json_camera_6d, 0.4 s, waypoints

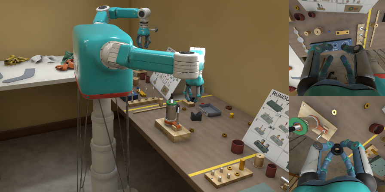R 232 12 1425, -2 92 39, 33 37 -87, 26, tips 0 -19 123, 20 0 123, 0 21 123, -20 0 123. L -7 -331 1987, -3 92 39, 89 19 -40, 32, tips 0 23 124, 23 0 123, 0 -23 123, -22 0 123. Base. Camera 771, 3 -93 -38
{"right": {"position": [0.232, 0.012, 1.425], "rotation": [0.942, -0.109, 0.316, 0.334, 0.372, -0.866], "gripper": 0.026, "thumb": [0.000, -0.019, 0.123], "index": [0.020, 0.000, 0.123], "middle": [0.000, 0.021, 0.123], "ring": [-0.020, 0.000, 0.123]}, "left": {"position": [-0.007, -0.331, 1.987], "rotation": [0.447, -0.336, 0.829, 0.894, 0.195, -0.403], "gripper": 0.032, "thumb": [0.000, 0.023, 0.124], "index": [0.023, 0.000, 0.123], "middle": [0.000, -0.023, 0.123], "ring": [-0.022, 0.000, 0.123]}, "base": [0.000, 0.000, 0.000]}

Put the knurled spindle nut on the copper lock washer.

{"right": {"position": [0.170, -0.040, 1.471], "rotation": [0.911, -0.131, 0.390, 0.411, 0.361, -0.837], "gripper": 0.011, "thumb": [0.000, -0.010, 0.119], "index": [0.008, 0.000, 0.118], "middle": [0.000, 0.008, 0.118], "ring": [-0.008, 0.000, 0.119]}, "left": {"position": [-0.007, -0.331, 1.987], "rotation": [0.447, -0.336, 0.829, 0.894, 0.194, -0.403], "gripper": 0.033, "thumb": [0.000, 0.023, 0.124], "index": [0.023, 0.000, 0.124], "middle": [0.000, -0.024, 0.123], "ring": [-0.023, 0.000, 0.124]}, "base": [0.000, 0.000, -0.001]}
